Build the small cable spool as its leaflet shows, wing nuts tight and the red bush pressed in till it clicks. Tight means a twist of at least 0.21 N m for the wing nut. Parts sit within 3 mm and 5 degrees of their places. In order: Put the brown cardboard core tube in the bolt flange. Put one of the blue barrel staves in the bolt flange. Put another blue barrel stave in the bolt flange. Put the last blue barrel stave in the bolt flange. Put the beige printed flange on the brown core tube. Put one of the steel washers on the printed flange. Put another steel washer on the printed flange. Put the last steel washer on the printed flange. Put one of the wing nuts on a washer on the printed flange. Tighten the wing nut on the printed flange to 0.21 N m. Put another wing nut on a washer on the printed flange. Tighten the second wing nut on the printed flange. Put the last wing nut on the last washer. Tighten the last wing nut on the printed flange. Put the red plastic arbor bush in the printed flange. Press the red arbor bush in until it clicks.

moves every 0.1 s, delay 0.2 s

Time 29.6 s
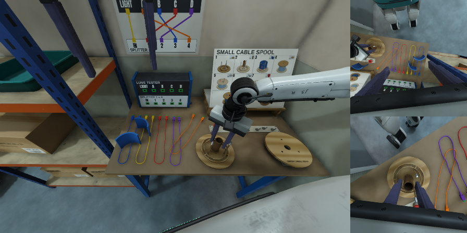C546 R546613318500600499422501563043e614524293 L469531317500600500404500473128e425477255

R503459507500502500475e503487493 L461499476e464497474
R510470521500505500500e501490495 L458500475e464498471
R517485535500508499500e499496500 L458500474e465502471
R520495543500510499500e497499503 L459500474e467505471
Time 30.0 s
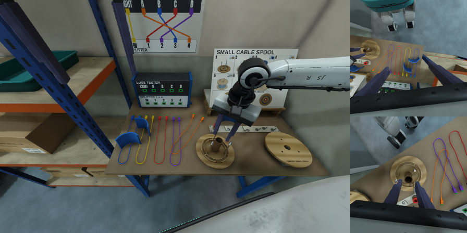C546 R548597321500600500424500565043e616520290 L454531307500600501404500472128e410476244

R521499544500511500500e495499506 L458500474e469507471
R522501544501511500500 L458500474e470509472
R521501545501510499500 L461500475e473511473
R521501545501510499500 L468500480e480511478
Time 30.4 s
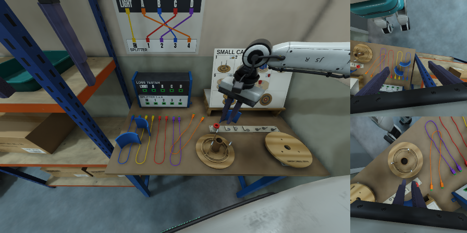C546 R557594339499600499435500576018e614519292 L435531296500600501404501472128e395479231

R521504544501510499500 L477500486e487508485
R519514540501509500500 L488500493
R516524533501508500500
R510527520501505499500
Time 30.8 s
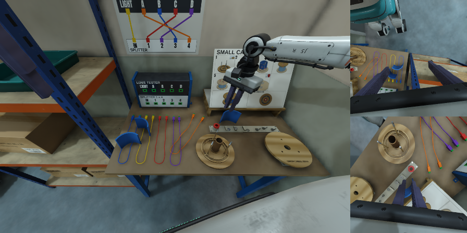C546 R566596359500600499447501585018e608520299 L423531288501600500404501472128e388483223

R504524508
R501514502
hold
R500500501501500500500
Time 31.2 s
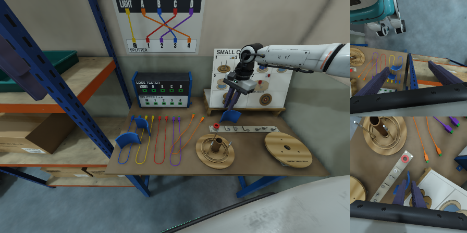C546 R570606366500600499452501588018e605523302 L422531288500600500404500472128e388483224

hold
R500502500
R500509499
R500517499
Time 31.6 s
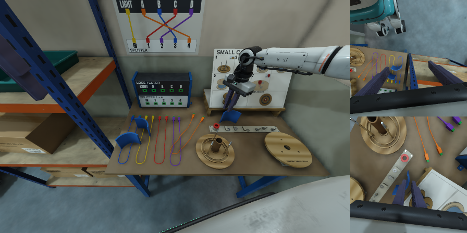C546 R570606366500600500452500588018e605523302 L422531288500600500404500472128e388483224

R500521500
R500519501
R500512500
R500505500
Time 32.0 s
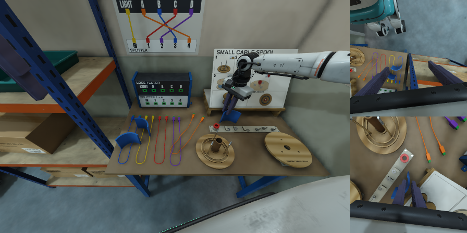C546 R570614366500600500452500588018e605527303 L422531288500600500404500472128e388483224

hold
hold
R499500500500500500482
hold
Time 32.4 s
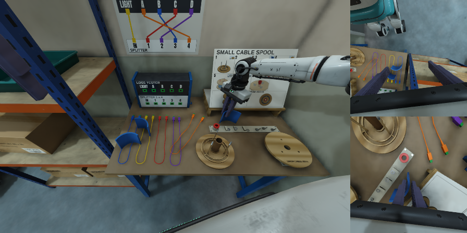C546 R570616366500600500452500588018e604527303 L422531288500600500404500472128e388483224

hold
hold
hold
hold
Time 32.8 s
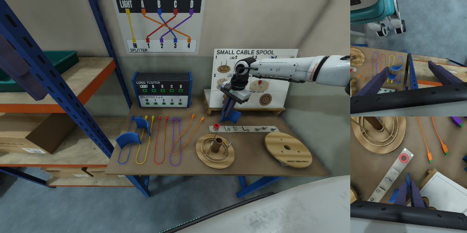C546 R569616366500600500452500588006e604527303 L422531288500600500404500472128e388483224

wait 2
R500488500501501500500
R499475497501503500500
R495468488500510500500
R491468478499519500500e510484488
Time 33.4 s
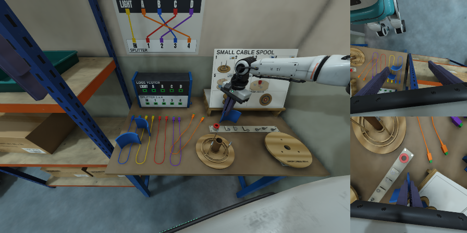C546 R569612366500600501453499589006e606525301 L422531288500600500404500472128e388483224

R488477468499527500500
R485489460499533500500
R483497457499536500500
R483501458499537501500
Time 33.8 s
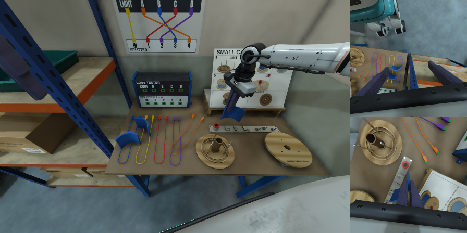C546 R565601355500600501485499599006e612520295 L422531288500600500404500472128e388483224

R483505459499536501500e511508490
R485508462499533500500
R490514474499522500500
R495518488499510501500
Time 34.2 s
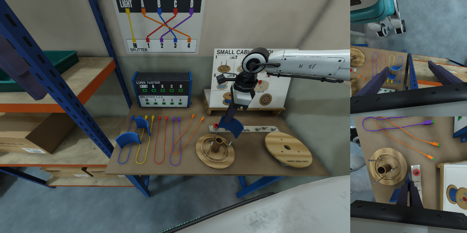C546 R557602336500600501538499592006e617522291 L422531288500600500404500472128e388483224

R498513496499504501500
hold
R500500500
hold
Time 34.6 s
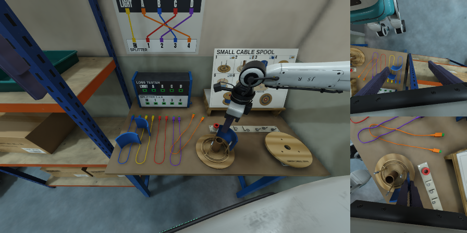C546 R555607331500600500552500585006e617524291 L423531288500600500404500472128e388483224

R500501500
R498506498500500499500
R495510497
R496510498
R498508499
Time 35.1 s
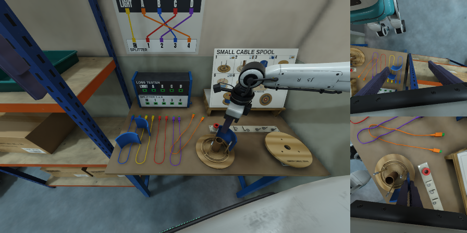C546 R555609330500600500552500585006e616524292 L422531288500600500404500472128e388483224

R500507499500501500500
R500506500
R500504501
hold
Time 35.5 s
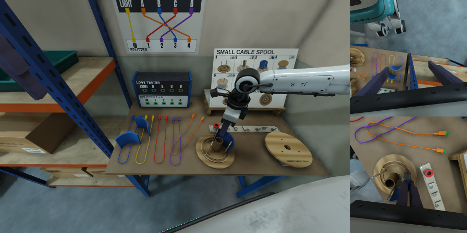C546 R554613330501600500553500585006e615525293 L422531288500600500404500472128e388483224

hold
hold
R500500500500500500512
hold
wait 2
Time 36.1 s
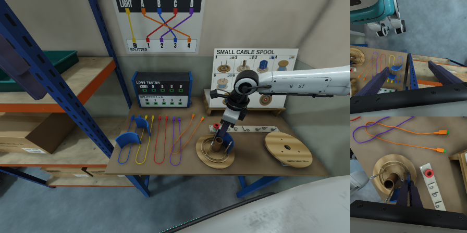C546 R554613330501600500553500585006e615525293 L422531288500600500404500472128e388483224

hold
hold
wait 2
R500485500
R499469500
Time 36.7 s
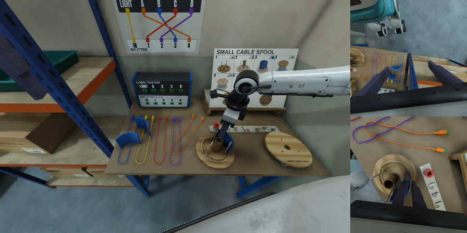C546 R554613330501600500553500585018e615525293 L422531288500600500404500472128e388483224

R498457499500499500500e503487494
R493453499500498500500e498483498
R475464500499495501500e486482510
R457481500499491502500e474482521
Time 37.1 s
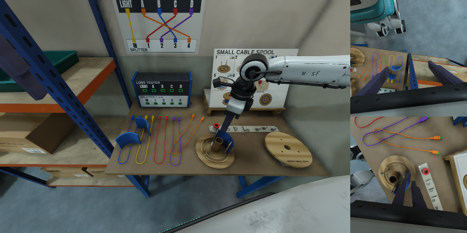C546 R552596330500600500552500586018e616521291 L423531288500600500404500472128e388483224

R447493501499488503500
R444498500499487504500
R444500499499487505500
R444500500500488505500
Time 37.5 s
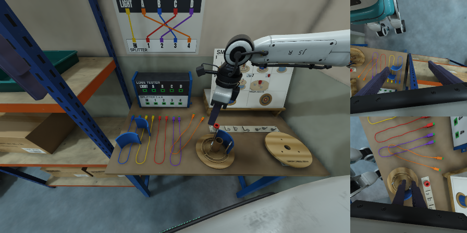C546 R531591330496600499537503593018e602514301 L422531288500600500404500472128e388483224

R444501501500488504500e459495520
R444501500500488505500e458496517
R444500500501488505500
R444500500501487505500
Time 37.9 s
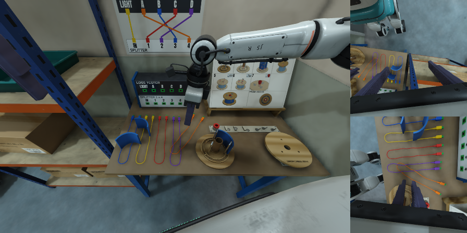C546 R506591330491599497519505598018e584512311 L423531288500600500404500472128e388483224

R444500500501487505500
R444500501501488505500
R444500501502488505500
R444501500502488505500
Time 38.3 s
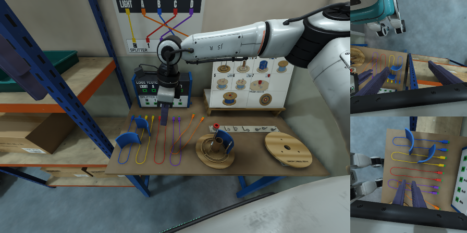C546 R481591330485599495499505600018e564515315 L422531288500600500404500472128e388483224

R444502501502488505500
R446506501502489505500e455511496
R454520501502490505500e462515495
R463532501502492504500e467524496
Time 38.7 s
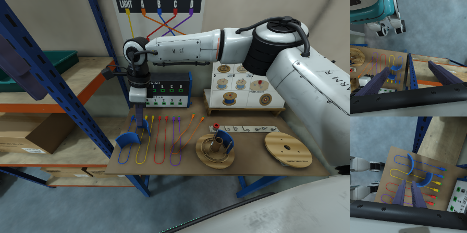C546 R456592330480598493480503598018e543520315 L423531288500600500404500472128e388483224

R478534502502495502500e480522497
R491529502
R499517503501500501500
hold
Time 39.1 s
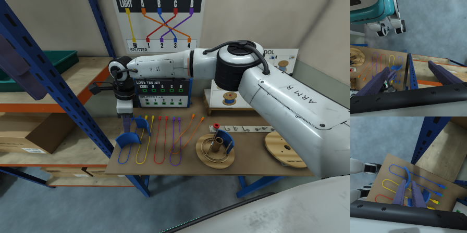C546 R446605330477597493472500596018e532528314 L423531288500600500404500472128e388483224

hold
R500500500
R500502500
R498509499
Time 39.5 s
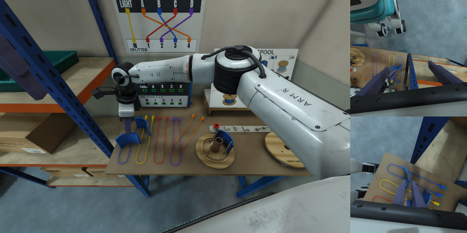C546 R446607330477597493472500596018e533529314 L422531288500600500404500472128e388483224

R497516498
R496519498
R496518499
R497512499
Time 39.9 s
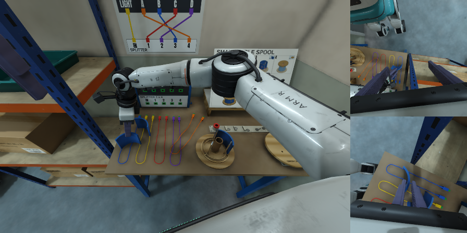C546 R444613329477597493472500596018e531532313 L422531288500600500404500472128e388483224

hold
R500501500
R500500500500500500482
hold
hold
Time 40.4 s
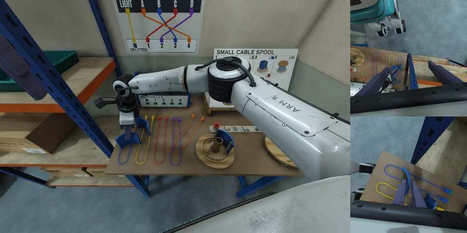C546 R444616329477597493472500596018e530534313 L422531288500600500404500472128e388483224

hold
hold
hold
hold
hold
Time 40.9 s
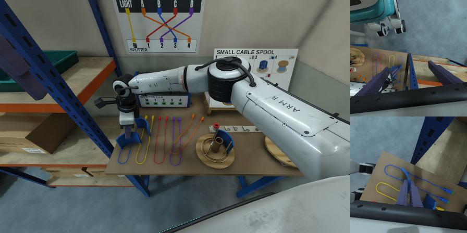C546 R443616329477597493472500596007e530534313 L422531288500600500404500472128e388483224

R502486500500499501500
R506473500500498500500
R522472499500495499500
R540479498500491499500
R551488499500489500500
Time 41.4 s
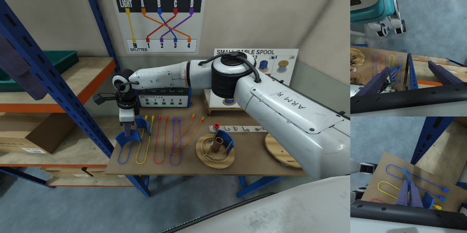C546 R446608329477597493470499595007e535529315 L423531288500600500404500472128e388483224

R555496499499488499500
R556500498499487498500
R556501498499487498500e547497500
R556501498499488499500e546497497
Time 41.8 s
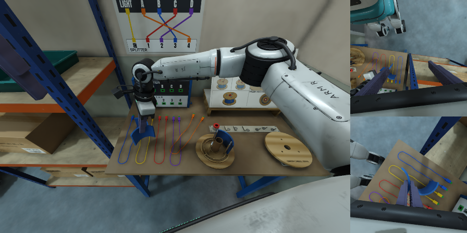C546 R468604328479597490454499589007e557526318 L422531288500600500404500472128e388483224

R556500498499488499500
R556500498499487499500
R556500498499487499500
R556501498499487499500
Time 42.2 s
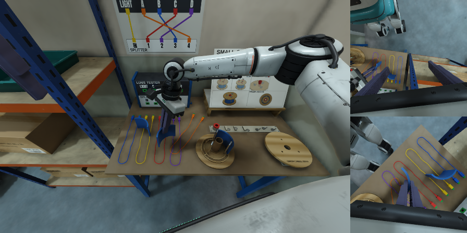C546 R493604328482597486438500579007e579526315 L422531288500600500404500472128e388483224

R556501498499488499500
R556501498499488499500e538502481
R553501499499488499500e535502480
R540506499499491500500e525503484
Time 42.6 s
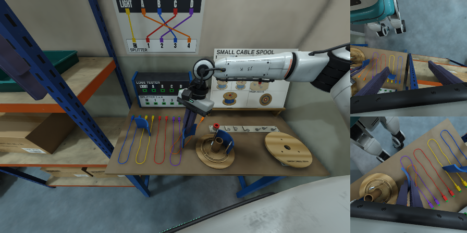C546 R517604327485597482425500566007e598527308 L422531288500600500404500472128e388483224

R526511499499494500500
R513508499
R504503500500499499500
hold
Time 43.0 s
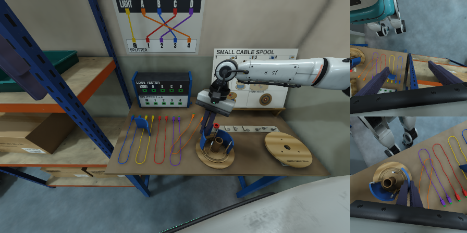C546 R532607326487597480417500556007e605529302 L422531288500600500404500472128e388483224

hold
R503505498500501500500
R505510496500502501500
R504511497
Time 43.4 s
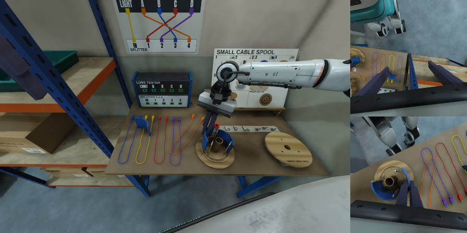C546 R533607326488597480417501556007e606529302 L422531288500600500404500472128e388483224

R501509499
R500508499
R500506500
R500503500
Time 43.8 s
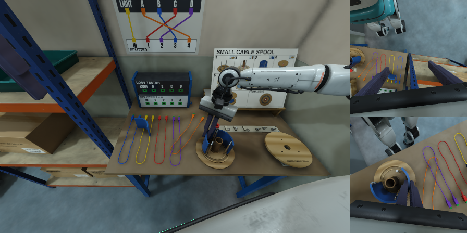C546 R534612325486597480418500557007e607531302 L423531288500600500404500472128e388483224

R500501500
hold
hold
R500500500500500500511
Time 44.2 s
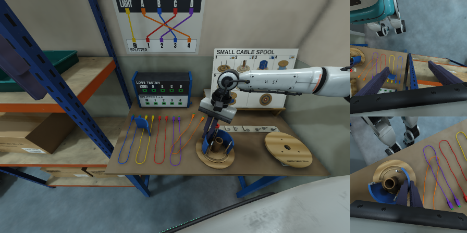C546 R534613325486597480418500557007e607531302 L422531288500600500404500472128e388483224

hold
hold
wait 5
R500486500
R499471501
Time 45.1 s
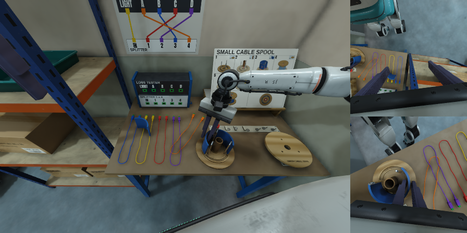C546 R534613325486597480418500557018e607531302 L422531288500600500404500472128e388483224

R493460502502496501500
R485458505504491502500
R469472510507482503500e478485514
R454489515509473505500
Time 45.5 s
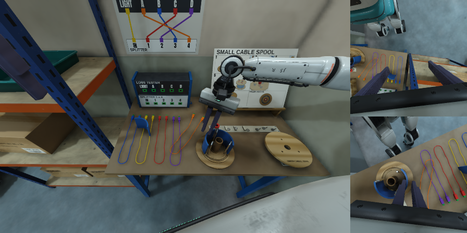C546 R531597326486597482414497552018e606527302 L422531288500600500404500472128e388483224

R448498517511469505500
R447501517512469505500
R447500517513469505500
R447501518513469504500e457499515
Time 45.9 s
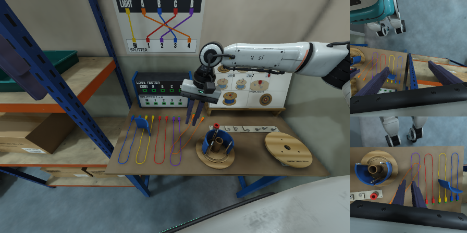C546 R510595333485598491401486508018e589524311 L422531288500600500404500472128e388483224

R447500518513469503500e455496512
R447500518513468502500e455499509
R447500518514469501500
R448503518514470500500
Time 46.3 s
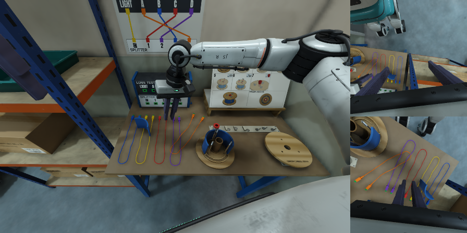C546 R486594341483598502410485459018e569523317 L422531288500600500404500472128e388483224

R452511517513471499500
R458521515512475499500
R474527510508485500500
R489526505504493500500
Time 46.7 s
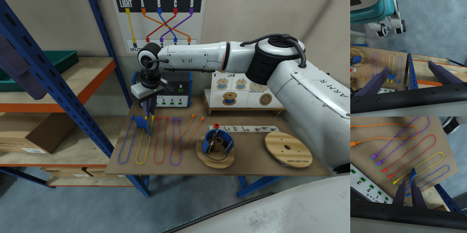C546 R465599348481597512436497423018e549527318 L423531288500600500404500472128e389483224

R498516502
R500506500501500501500
hold
hold
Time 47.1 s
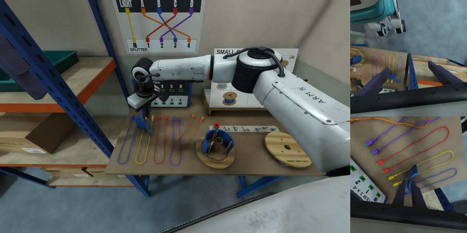C546 R462606349480597514441500419018e547531318 L423531288500600500404500472128e388483224

R498509502
R496517504500501500500
R496520503
R496518503
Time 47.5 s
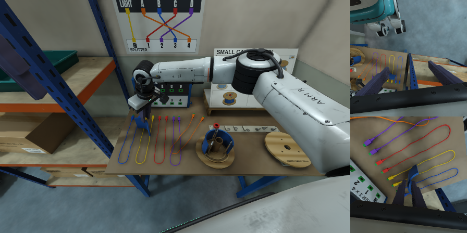C546 R461610349480597514441500419018e545533317 L422531288500600500404500472128e388483224

R497512502
R499505501
hold
hold
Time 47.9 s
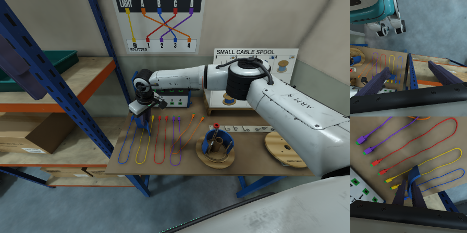C546 R460616350480597515441500420018e543536317 L422531288500600500404500472128e388483224

hold
R500500500500500500482
hold
hold
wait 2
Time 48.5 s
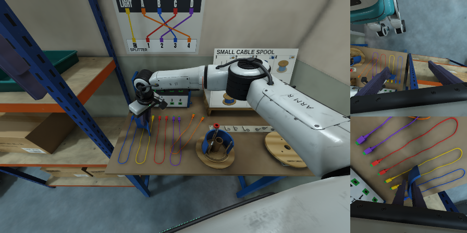C546 R460616350480597515441500420007e543536317 L422531288500600500404500472128e388483224

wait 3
R500486500
R500471500
R500457500
R501450499500501500500
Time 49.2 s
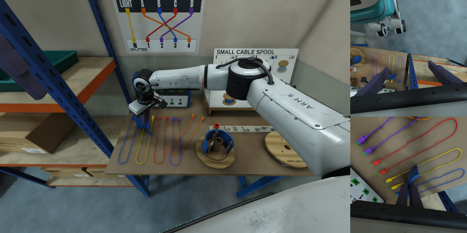C546 R460611350480597515441500420007e544533317 L422531288500600500404500472128e388483224

R505448497499505500500
R512451493497510499500
R524459487495519499500e516471497
R534468481493529499500
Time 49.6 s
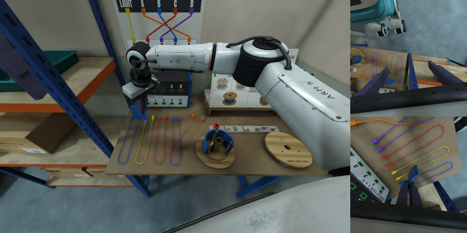C546 R462590349481597515436499423007e547522316 L422531288500600500404500472128e388483224

R542482477492535498500
R546493475492538497500
R547499474493539497500
R547501473494540497500
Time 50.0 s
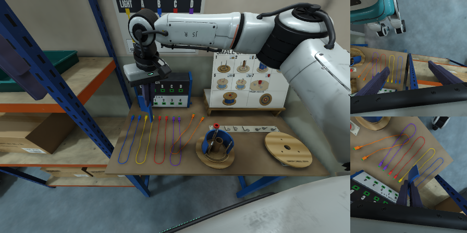C546 R477578341489599513409495459007e560513315 L422531288500600500404500472128e388483224

R547501473495540497500
R547501474496540496500e530489491
R547501474497540495500
R546501474498540495500
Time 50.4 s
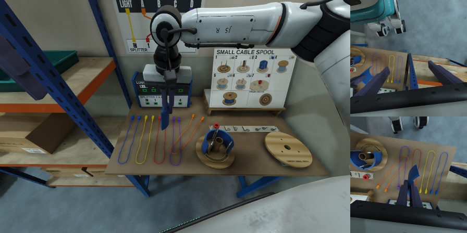C546 R498578329499600509402497519007e575509312 L422531288500600500404500472128e388483224

R547501474500540495500
R547500474501540495500e530493485
R547500473501540495500e529493483
R547501473502540494500e527496483
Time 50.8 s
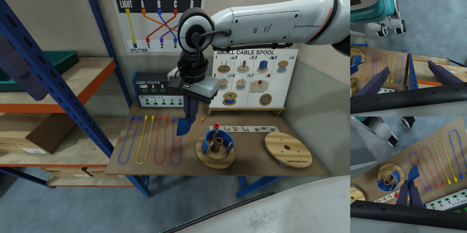C546 R518578318510599506430503572007e588506306 L422531288500600500404500472128e388483224

R547502474504540493500e528498482
R544506475505538493500e526502484
R533523481504528495500e518509492
R519540489502517497500e508516502
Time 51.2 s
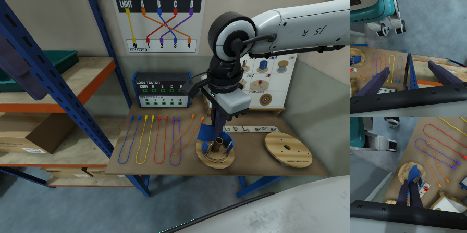C546 R539578306520598502484501599007e601505298 L422531288500600500404500472128e388483224

R508550496e499518509
R502550499500502500500
R500541499
R500530499
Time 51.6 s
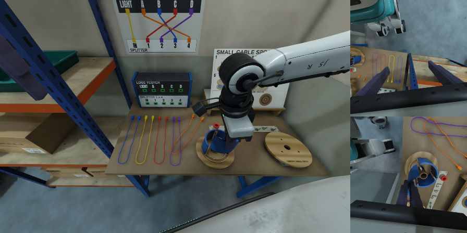C546 R546596302525597500506499600007e602512301 L422531288500600500404500472128e388483224

R500516500
hold
hold
hold
